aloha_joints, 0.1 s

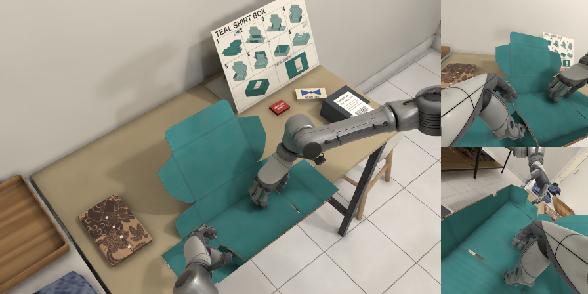R joints 61 41 -75 91 90 -48 -36, 626 -76 21, 1 -7 -100, 1 100 -7, 56, tips 13 15 134, 25 86 135, 6 87 135, -11 87 131. L joints 33 63 -68 112 16 -18 105, 582 162 70, -2 -71 -71, -100 3 0, 58, tips 12 -13 134, 25 -87 135, 6 -87 135, -12 -87 131. Torso joints 760. Base. Camera 151 529 1148, 49 -41 -77, -64 -77 1
[0.574, 1.100, -1.189, 1.958, 0.282, -0.317, 1.839, 0.56, 0.012, -0.013, 0.134, 0.025, -0.087, 0.135, 0.006, -0.087, 0.135, -0.012, -0.087, 0.131, 1.070, 0.722, -1.317, 1.595, 1.579, -0.842, -0.624, 0.54, 0.013, 0.015, 0.134, 0.025, 0.086, 0.135, 0.006, 0.087, 0.135, -0.011, 0.087, 0.131, 0.760, 0.000, 0.000, 0.000]

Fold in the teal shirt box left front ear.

[0.590, 1.022, -1.186, 1.970, 0.256, -0.410, 1.854, 0.53, 0.013, -0.015, 0.134, 0.025, -0.087, 0.135, 0.006, -0.087, 0.135, -0.012, -0.087, 0.131, 1.068, 0.710, -1.337, 1.580, 1.560, -0.850, -0.618, 0.53, 0.013, 0.015, 0.134, 0.025, 0.084, 0.136, 0.006, 0.088, 0.136, -0.011, 0.087, 0.131, 0.761, 0.000, 0.000, 0.000]
